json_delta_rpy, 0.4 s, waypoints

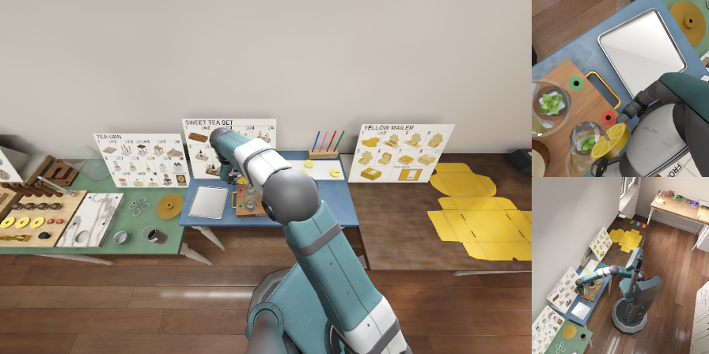R 203 579 139, 49 -35 -80, -65 46 -60, 31, tips 15 14 124, 15 78 126, 6 43 72. Base. Head 44 57. Camera -10 222 792, 38 38 -84, 70 -71 0

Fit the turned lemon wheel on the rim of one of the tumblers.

{"arm": {"position": {"x": 0.0, "y": -0.2, "z": 28.7}, "rotation": {"roll": 0.3, "pitch": -0.1, "yaw": 0.3}, "grip": 0.29, "thumb": {"thumb_x": 0.0, "thumb_y": 2.9, "thumb_z": 0.0}, "index": {"index_x": 0.1, "index_y": -2.4, "index_z": -0.1}, "middle": {"middle_x": 0.0, "middle_y": 0.0, "middle_z": -1.5}}, "head": {"pan": -0.7, "tilt": 0.0}}
